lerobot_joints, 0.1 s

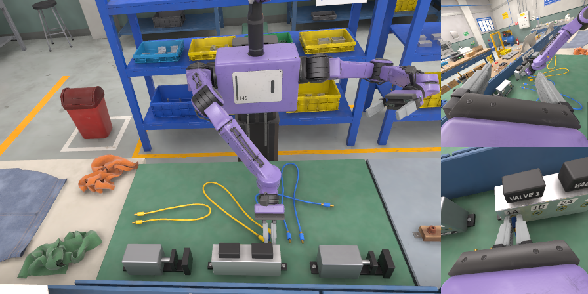R joints 105 -10 36 65 52 46 94, 702 10 57, 78 -3 -62, -3 -100 0, 12. L joints 126 112 72 113 -7 -65 110, 447 377 363, 60 -80 -7, -75 -52 -41, 94. Torso joints 762. Base. Camera 1294 -39 972, -76 -9 -64, -4 99 -9
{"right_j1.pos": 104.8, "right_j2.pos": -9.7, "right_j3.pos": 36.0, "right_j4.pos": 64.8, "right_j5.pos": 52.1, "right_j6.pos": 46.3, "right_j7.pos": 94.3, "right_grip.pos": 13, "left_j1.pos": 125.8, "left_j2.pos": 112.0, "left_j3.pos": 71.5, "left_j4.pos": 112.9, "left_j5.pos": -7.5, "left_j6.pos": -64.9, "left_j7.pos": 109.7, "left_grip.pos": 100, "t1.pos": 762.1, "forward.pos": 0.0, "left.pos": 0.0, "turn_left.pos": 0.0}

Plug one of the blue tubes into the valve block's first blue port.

{"right_j1.pos": 103.2, "right_j2.pos": -10.1, "right_j3.pos": 35.6, "right_j4.pos": 61.5, "right_j5.pos": 51.2, "right_j6.pos": 45.3, "right_j7.pos": 94.3, "right_grip.pos": 1, "left_j1.pos": 125.8, "left_j2.pos": 111.3, "left_j3.pos": 71.0, "left_j4.pos": 112.2, "left_j5.pos": -7.3, "left_j6.pos": -64.7, "left_j7.pos": 109.2, "left_grip.pos": 100, "t1.pos": 762.2, "forward.pos": 0.3, "left.pos": 0.0, "turn_left.pos": 0.0}
